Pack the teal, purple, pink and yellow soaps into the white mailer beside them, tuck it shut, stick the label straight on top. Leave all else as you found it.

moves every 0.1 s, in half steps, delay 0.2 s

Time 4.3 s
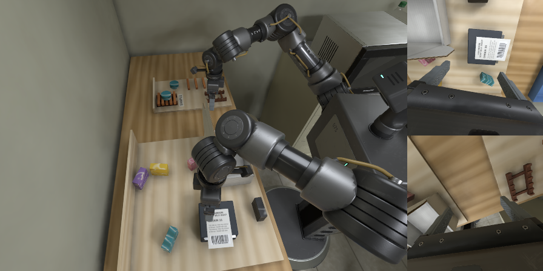C552 R509664429500600500509500600110e568588451 L502649308501600501491501400110e558578276

hold
R500496500 L500496500
R500488500e500490500 L500488500e500490500
R500478500e500478500 L500478500e500478500
R500466500e501464502 L500466500e499464498
R503456501e500456500 L502456499e500456500
R502444499e501450497 L502444499e502450504
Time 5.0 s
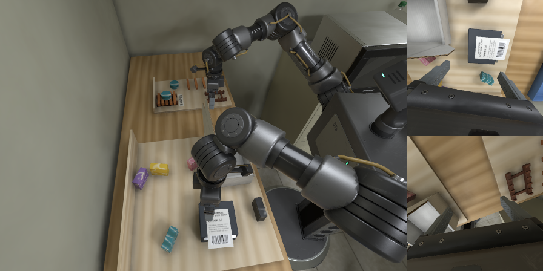C552 R509661429500600500509500600110e568586451 L502647309501600501491501400110e558576276

R500442500e503448496 L500442500e503448505
R500444500e501448497 L500444500e503448505
R500450500e500450500 L500450500e501450502
R500452500e500452500 L500452500e500452500
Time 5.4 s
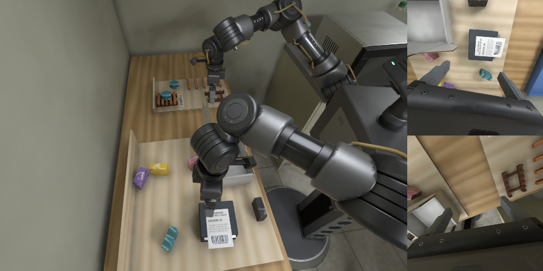C552 R509652429500600500509500600110e568576450 L502637308500600501491501400110e559567277

R500454500e500452500 L500452500e500454500
R502456499e500456500 L500456500e499456498
R502454499e500454500 L500454500e500454500
R500456500e498456501 L502456499e499454498
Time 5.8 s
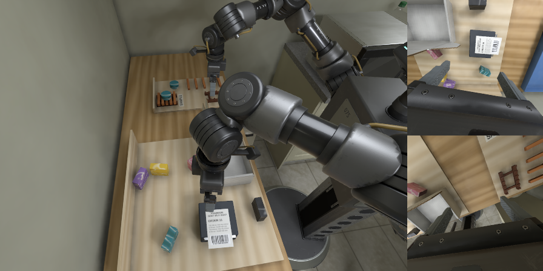C552 R509642429500600500509500600110e568567450 L502627308501600501491501400110e559557277

R500452500e500454500 L502452499e500452500
R500452500e500454500 L500452500e500454500
R500452500e500452500 L500452500e501454502
R500454500e500454500 L501454502e500454500
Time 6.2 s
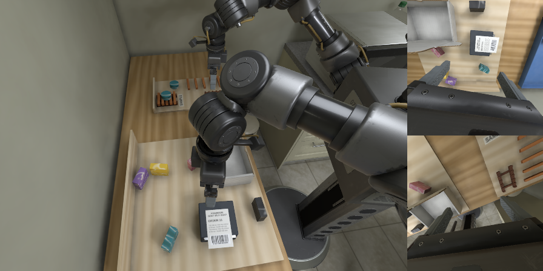C552 R509633429500600500509500600110e568558450 L502619308501600501491501400110e559548277

R502456499e500454500 L501456502e499454498
R500454500e500454500 L500454500e499454498
R500454500e500454500 L500454500e499454498
R500452500e500454500 L502452499e500452500
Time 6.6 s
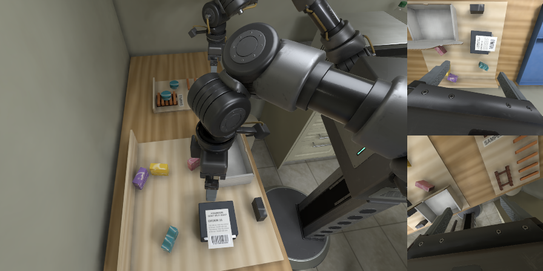C552 R509624429500600500509500600110e568549450 L502609309500600501491501400110e559539277

R502454499e500454500 L500454500e500454500
R500458500e499456503 L500458500e499454498
R500468500e497460506 L500468500e496460493
R500480500e498474505 L500480500e496472493
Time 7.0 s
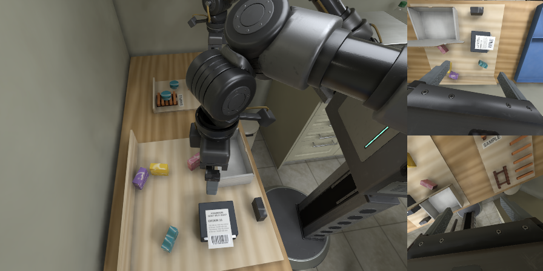C552 R509616429500600500509500600110e568540450 L502602309501600501491501400110e559530277

L500492500
hold
hold
hold
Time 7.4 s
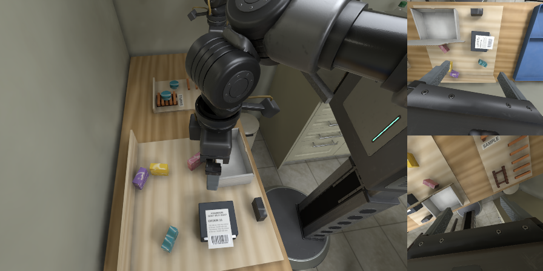C552 R509611429500600500509500600110e568535451 L503596309501600501491501400110e558525276

hold
L484538490500504500500
L467580479500508500496
L454610472500510500500
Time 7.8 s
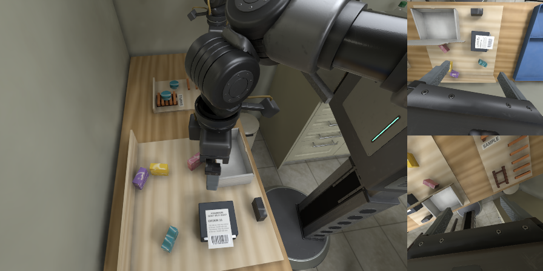C552 R509611429500600500509500600110e568535451 L502596309500600501491501400110e558525276

L451610471501510502492
L454608472501510502500
L457606473501510502495e451578480
L459606474501512502500e452584482
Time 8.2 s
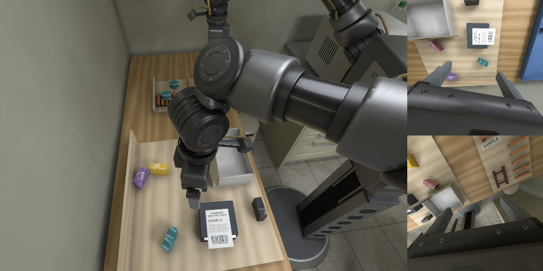C552 R508611429500600500509500600110e568535451 L494617303500600501485501401102e550535272

L458606472501512502497e454588486
L455606470498512501500e461586494
L451606467498510501500e462588502
L452604469500510500500e464590510
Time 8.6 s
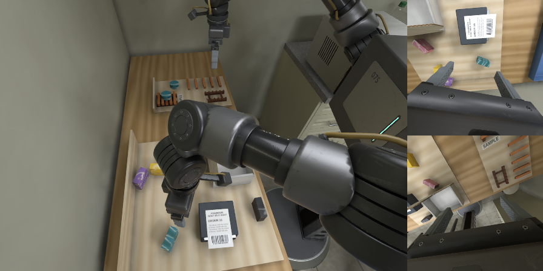C552 R509611429500600500509500600110e568535451 L486637298500600501477501403094e541550269

L453604470500510500500e469596514
L455606474498510501500e472600524
L458604477498510501500e476600531
L468588483498508501500
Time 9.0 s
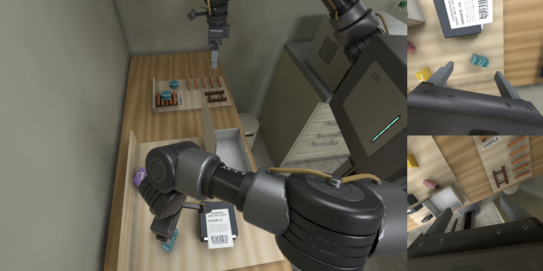C552 R509611429500600500509500600110e568535451 L476658292500600501471501404094e534568271

L481564490500506500500
L492534497501504502500
R503498501
hold
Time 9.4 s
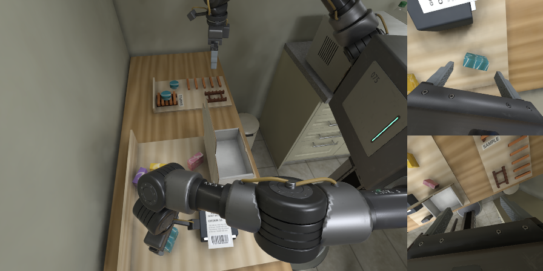C552 R509611429500600500509500600110e568535451 L471673289501600500466500406094e530584277

hold
hold
L500524500
L500548500
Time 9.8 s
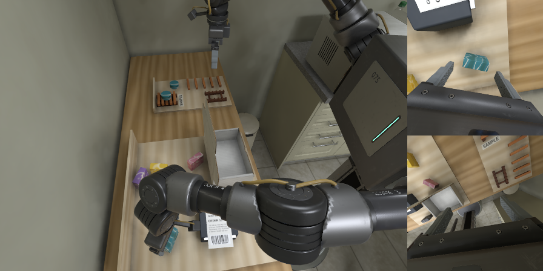C552 R509611429500600500509500600110e568535451 L471674289500600501466500406094e530586277

L502564499
L499562498
L499552498
L500538500
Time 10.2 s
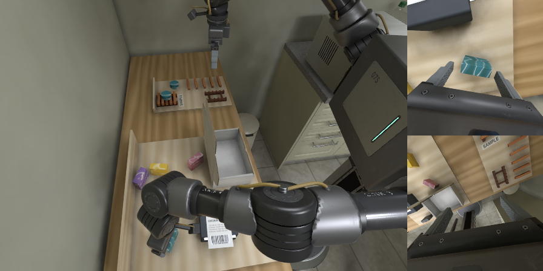C552 R509611429500600500509500600110e568535451 L471681289500600501465501406094e530591278

L500520500
hold
L500500500
L500500500500498500464
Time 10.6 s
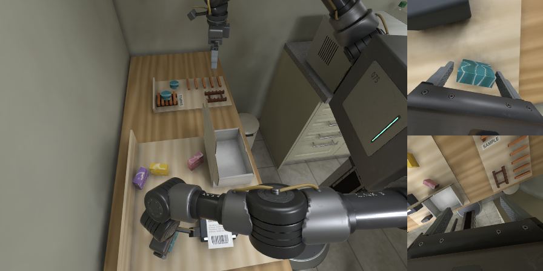C552 R509611429500600500509500600110e568535451 L471690289500600500466500406094e530597280

hold
hold
hold
L501498502
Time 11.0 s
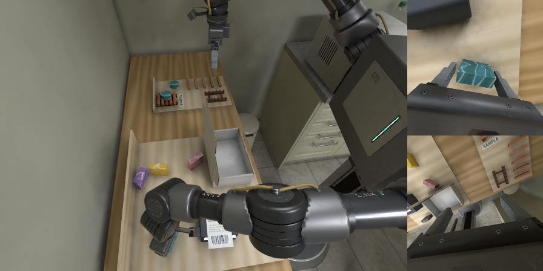C552 R509611429500600500509500600110e568535451 L471690289500600500466500406076e530598280

hold
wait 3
L500482500
L500462500
L502438499
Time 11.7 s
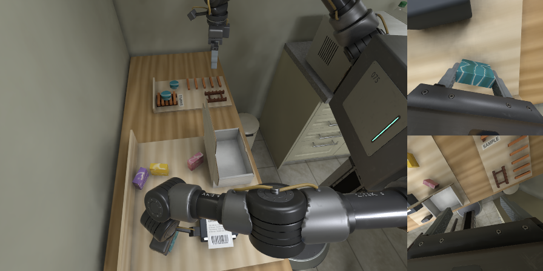C552 R509611429500600500509500600110e568535451 L471690289500600500466500406067e530598280

L507424501499504498500
L529416508496514497500
L555418519495528494500
L582430527495536494500
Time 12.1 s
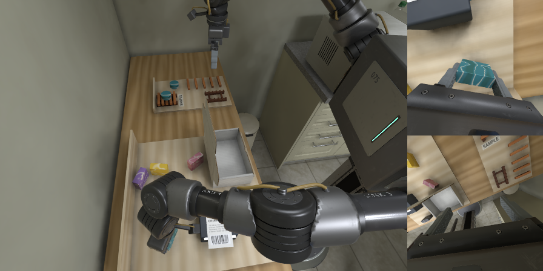C552 R509611429500600500509500600110e568535451 L471680289500600500466500406067e530590277

L595444536495538491500
L605458540496538493500
L605466545496536493500
L604474547498536492500e515452485
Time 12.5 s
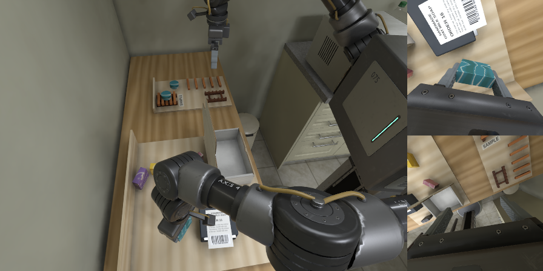C552 R509611429500600500509500600110e568535451 L484666294503600497447498415067e533576267

L604478552498534492500e513450500
L604482556499532494500
L604486561501532493500
L598492566502532495500
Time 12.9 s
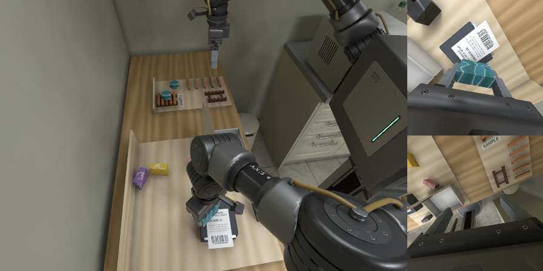C552 R509611429500600500509500600110e568535451 L504660302505600494428499430067e536567263

L593498573502530495500
L583506585503530496500e489496556
L570512594504528498500e486500573
L552518604504528500500e485508584
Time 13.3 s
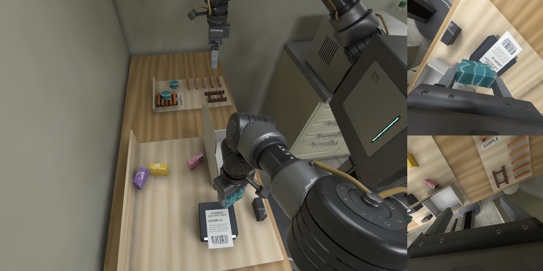C552 R509610429500600500509500600110e568535451 L522658315506600493416501446067e536564267

L535524610504526500500e487518595
L512526609505526502500e491524599
L492526610506526503500e495522595
L473516611509524504500e503516596
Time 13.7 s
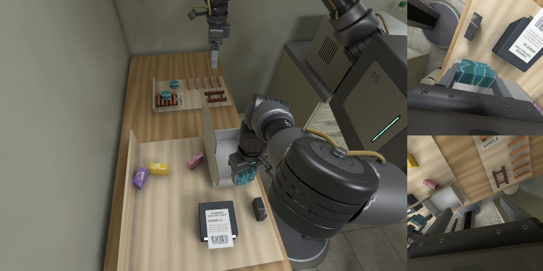C552 R509611429500600500509500600110e568535451 L533662334505600494407503463067e533565283

L460508605507522505500
L460508579507518505500
L470512550505514506500
L482510521505508504500
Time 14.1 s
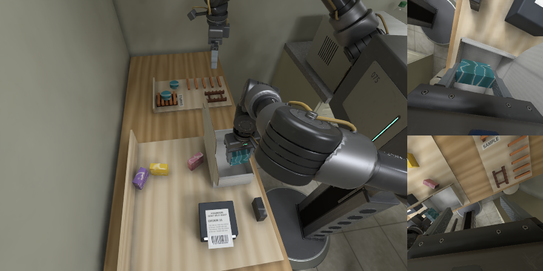C552 R509611429500600500509500600110e568535451 L529665355503600497402502479067e533569302

L491504505
hold
hold
hold
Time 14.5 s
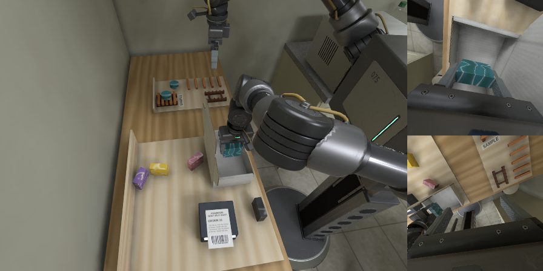C552 R509611430500600500509500600110e568535451 L525667362500600500401500485067e534571307

L498524501
L496550497500498500500
L496576497
L497578499
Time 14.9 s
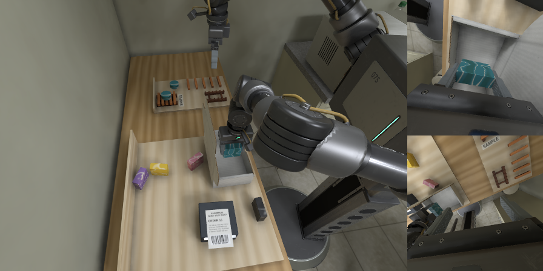C552 R509611429500600500509500600110e568535451 L525668361500600500401500485067e534572307

L500572500
L503556501e498536510
L502538499
L500522500
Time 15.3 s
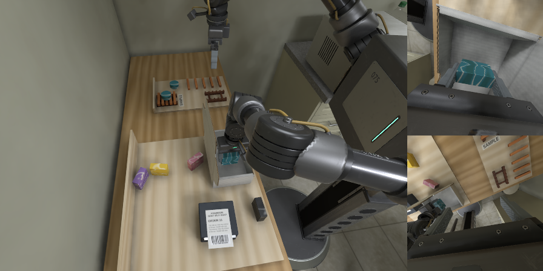C552 R509611429500600500509500600110e568535451 L524681361500600500401500484067e532583309

L499510498
hold
hold
hold
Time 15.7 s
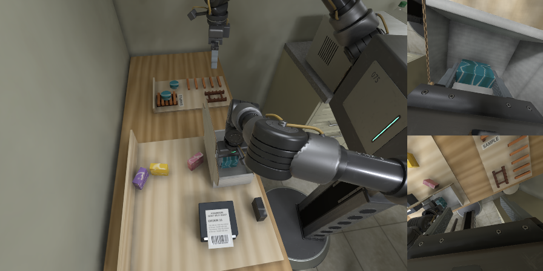C552 R509611429500600500509500600110e568535451 L525688361500600500401500484067e532586310

L501500502500500500510
L501500502500500500509
hold
hold
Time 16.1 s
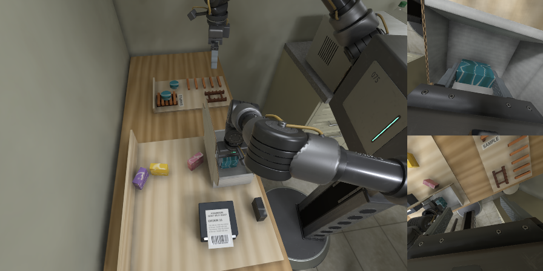C552 R509611429500600500509500600110e568535451 L525689361500600500401500484075e532586310

L502496499
L502478499
L499454498
L499422498
L499404498498504501500
